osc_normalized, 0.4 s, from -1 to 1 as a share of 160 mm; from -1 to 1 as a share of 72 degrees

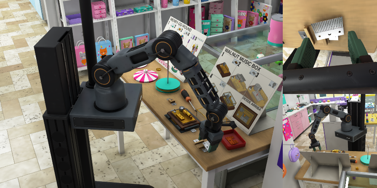R 502 -95 43, -13 18 -98, 55 -81 -22, 64. Base. Camera 400 -1330 1027, -13 85 -51, 99 13 -3

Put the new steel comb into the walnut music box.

[-0.012, 0.014, -0.087, 0.000, 0.000, 0.000, -0.29, 0.000, 0.000, 0.000]
